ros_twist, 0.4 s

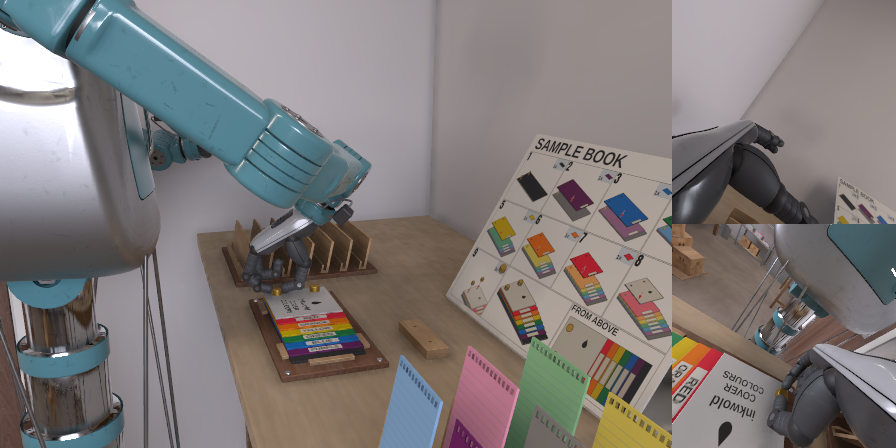R 317 -27 28, 1 0 -100, -96 28 -1, 4, tips 18 33 106, 18 59 107, 7 44 69. L 347 293 241, 54 -84 -6, -80 -49 -34, 96, tips 15 12 123, 21 -106 124, 4 -106 125. Base. Camera 151 -943 384, 27 93 -25, 96 -28 -1

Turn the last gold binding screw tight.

right_twist: {linear: {x: 0.004, y: -0.001, z: 0.001}, angular: {x: 0.01, y: 0.00, z: -2.21}}
right_gripper: {position: 0.000}
right_thumb: {thumb_x: 0.000, thumb_y: 0.000, thumb_z: 0.000}
right_index: {index_x: 0.000, index_y: -0.002, index_z: -0.001}
right_middle: {middle_x: 0.000, middle_y: 0.000, middle_z: -0.007}
left_twist: {linear: {x: 0.000, y: 0.000, z: 0.000}, angular: {x: 0.00, y: 0.00, z: 0.00}}
left_gripper: {position: 0.096}
left_thumb: {thumb_x: 0.000, thumb_y: 0.000, thumb_z: 0.000}
left_index: {index_x: 0.000, index_y: 0.000, index_z: 0.000}
left_middle: {middle_x: 0.000, middle_y: 0.000, middle_z: 0.000}
cmd_vel: {linear: {x: 0.000, y: 0.000}, angular: {z: 0.000}}
